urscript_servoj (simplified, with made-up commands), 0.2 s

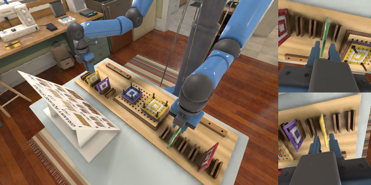R joints 13 33 68 0 -101 -13, 621 -328 128, 0 0 -100, 0 -100 0, 24. L joints 1 31 76 -1 -107 -1, 620 241 148, 0 0 -100, 0 -100 0, 24. Torso joints 804. Base. Camera 892 278 634, -48 -43 -77, -64 76 -2
right: servoj([0.2294, 0.5764, 1.1868, 0.0085, -1.7571, -0.2309])
right: rq_move(190)
left: servoj([0.0219, 0.5413, 1.3289, -0.0136, -1.8655, -0.0260])
left: rq_move(190)
set_torso([0.804])
set_base([0.000, 0.000, 0.0000])

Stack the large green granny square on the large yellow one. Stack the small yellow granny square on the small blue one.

right: servoj([0.2288, 0.5744, 1.1614, 0.0086, -1.7295, -0.2309])
left: servoj([0.0215, 0.5367, 1.3085, -0.0137, -1.8398, -0.0259])
set_base([0.000, 0.000, -0.0001])
